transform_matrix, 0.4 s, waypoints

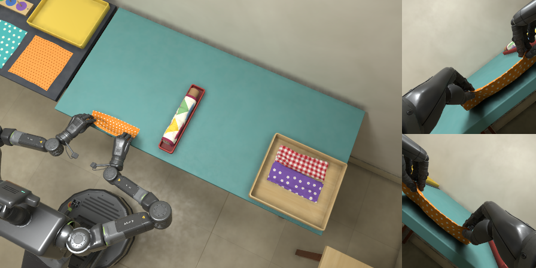R 542 -97 62, 67 18 -72, 70 18 69, 0, tips 16 33 124, 22 47 125, 4 47 125, -13 47 122, -28 49 109. L 542 85 61, 67 -16 -72, -70 17 -69, 0, tips 15 -41 125, 21 -54 127, 4 -51 126, -12 -47 122, -28 -49 110. Base. Camera 302 -620 1626, 25 11 -96, 43 -90 1
right matrix: -0.256 0.698 0.669 0.542 0.967 0.185 0.178 -0.097 0.000 0.692 -0.722 0.062; gripper: 0.000; thumb: 0.016 0.033 0.124; index: 0.022 0.047 0.125; middle: 0.004 0.047 0.125; ring: -0.013 0.047 0.122; little: -0.028 0.049 0.109
left matrix: -0.235 -0.705 0.670 0.542 -0.972 0.170 -0.162 0.085 0.000 -0.689 -0.725 0.061; gripper: 0.000; thumb: 0.015 -0.041 0.125; index: 0.021 -0.054 0.127; middle: 0.004 -0.051 0.126; ring: -0.012 -0.047 0.122; little: -0.028 -0.049 0.110
base: 0.000 0.000 0.000

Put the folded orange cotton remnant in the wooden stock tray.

right matrix: -0.255 0.679 0.688 0.564 0.967 0.181 0.180 -0.097 -0.003 0.711 -0.703 0.102; thumb: 0.016 0.049 0.119; index: 0.020 0.040 0.121; middle: 0.005 0.043 0.123; little: -0.028 0.050 0.109
left matrix: -0.226 -0.680 0.697 0.564 -0.974 0.162 -0.158 0.085 -0.006 -0.715 -0.699 0.101; gripper: 0.001; thumb: 0.016 -0.059 0.119; index: 0.020 -0.043 0.123; middle: 0.004 -0.047 0.124
base: 0.000 -0.001 0.000
